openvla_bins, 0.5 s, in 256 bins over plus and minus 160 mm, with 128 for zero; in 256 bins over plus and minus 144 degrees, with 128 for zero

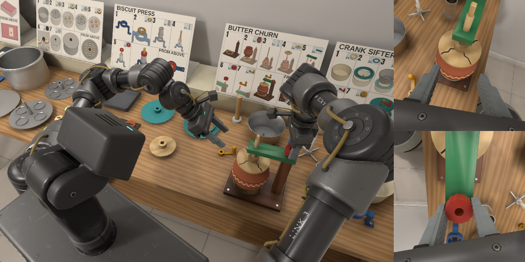R 290 58 855, 1 68 74, 9 -73 67, 36. L 83 17 903, 71 58 40, -22 73 -65, 56. Camera 931, -1 -67 -74

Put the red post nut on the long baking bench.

128 128 128 128 127 127 61 128 128 128 128 128 128 131
